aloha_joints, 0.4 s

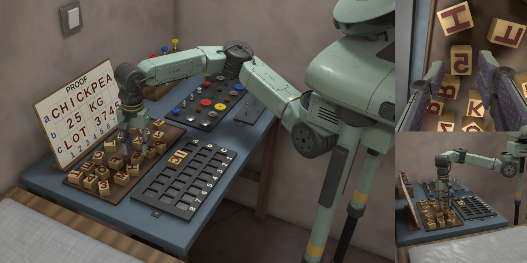R joints 16 104 -86 94 -75 93 -39, 672 284 64, 0 0 -100, 88 47 -1, 40. Torso joints 574. Base. Camera -145 913 852, 54 -61 -58, -74 -68 2
[0.276, 1.816, -1.499, 1.639, -1.317, 1.626, -0.686, 0.34, 0.574, 0.000, 0.000, 0.000]

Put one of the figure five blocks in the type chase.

[0.277, 1.809, -1.507, 1.645, -1.327, 1.616, -0.682, 0.34, 0.574, 0.000, 0.000, 0.000]
